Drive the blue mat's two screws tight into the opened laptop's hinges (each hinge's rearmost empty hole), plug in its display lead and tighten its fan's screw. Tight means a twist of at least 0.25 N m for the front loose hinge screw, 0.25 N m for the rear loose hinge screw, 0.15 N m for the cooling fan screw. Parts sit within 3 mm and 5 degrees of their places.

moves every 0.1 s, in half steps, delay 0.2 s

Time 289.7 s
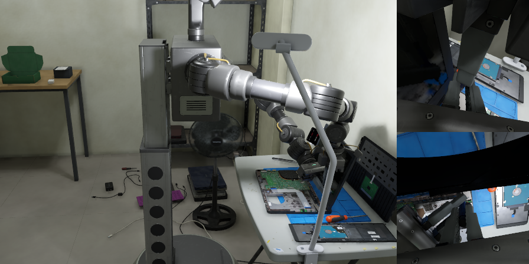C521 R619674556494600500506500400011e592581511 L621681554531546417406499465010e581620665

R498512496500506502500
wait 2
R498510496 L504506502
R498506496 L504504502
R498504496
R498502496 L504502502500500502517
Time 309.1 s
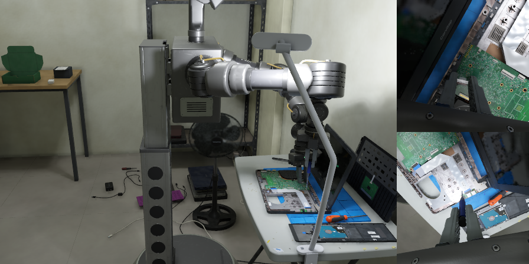C521 R603656562500600500596500474011e590563508 L613698606506598480405500470020e592598670

L500504500500500500497
hold
L498504500500500500497
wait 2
L500496500
L498488502500502500500
L493484510500514500500
L483486521500526500500
L478492527500534500500
L478498527500534500500e505482524
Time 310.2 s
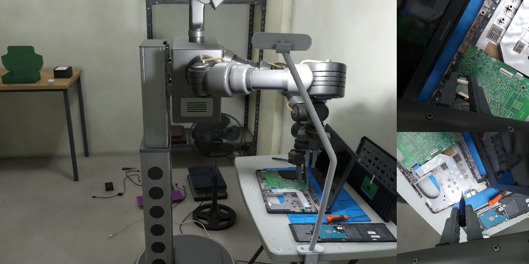C521 R603657562500600500596500474011e590563508 L612696607505598480403500476019e593595672

L485502517500530500500e503486514
L495504508500522500500e502492502
L498502500500512502500
hold
hold
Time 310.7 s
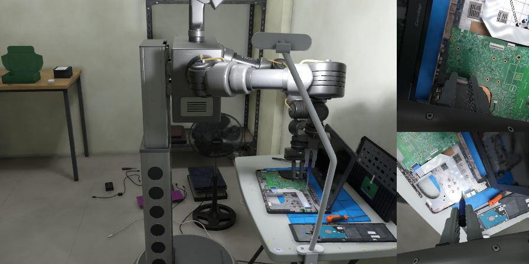C521 R603657562500600500596500474011e590563508 L608696612500598479400500501019e594593675

hold
L500504500
L500506500
L498506500
L500504500
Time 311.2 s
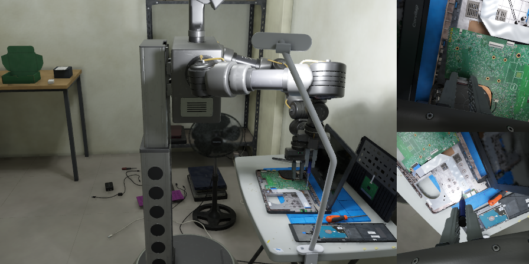C521 R603657562500600500596500474011e590563508 L608696612499598479400500501019e594593675

L500504500
L500502500500500500507
hold
L500498500
hold
